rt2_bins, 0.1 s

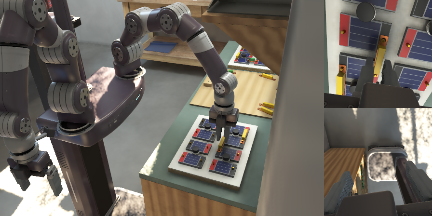R 102 -423 158, 0 1 -100, -99 -17 0, 94. L 499 60 66, 1 -1 -100, -100 0 -1, 18. Base. Camera 680 -792 782, -37 75 -56, 91 40 -7

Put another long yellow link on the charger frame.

0 128 128 128 128 128 128 0 133 143 134 129 126 142 185 128 128 128
